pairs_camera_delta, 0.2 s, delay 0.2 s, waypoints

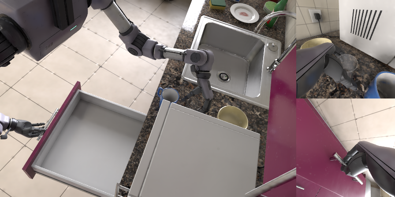R -532 167 1345, 100 -5 7, -3 53 85, 2, tips 15 36 124, 21 51 125, 5 55 126, -11 55 122, -29 50 110. L 201 40 1181, -55 74 39, -67 -67 32, 77, tips 15 8 124, 24 -84 126, 5 -83 125, -14 -82 122, -35 -82 111. Base. Camera 1943, 14 -53 -83

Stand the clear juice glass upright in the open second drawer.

R: position x=-4 y=+2 z=-1 rotation rx=+0.2 ry=+0.0 rz=+0.3 grip=-1 thumb thumb_x=+5 thumb_y=+31 thumb_z=-15 index index_x=-1 index_y=-14 index_z=-6 middle middle_x=+0 middle_y=-8 middle_z=-4 ring ring_x=+0 ring_y=-4 ring_z=-1 little little_x=+0 little_y=+1 little_z=+0 | L: position x=-1 y=-2 z=-4 grip=-3 thumb thumb_x=+0 thumb_y=-1 thumb_z=+1 index index_x=+0 index_y=+6 index_z=+0 middle middle_x=+0 middle_y=-1 middle_z=+0 ring ring_x=+0 ring_y=+7 ring_z=+0 little little_x=+1 little_y=+4 little_z=-1 | base forward=+0 left=+0 turn_left=+0.0
